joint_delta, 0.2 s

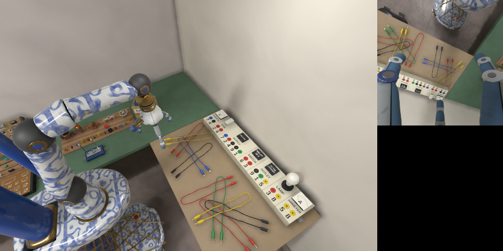R joints 17 9 29 88 -4 84 -77, 463 64 426, 0 0 -100, 0 100 0, 142, tips 0 -82 147, 71 41 147, -71 41 147. Torso joints 587. Base. Camera 454 -476 1052, 17 62 -76, 92 -38 -10

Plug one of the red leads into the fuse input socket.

R500501500499500501500500 B529499509
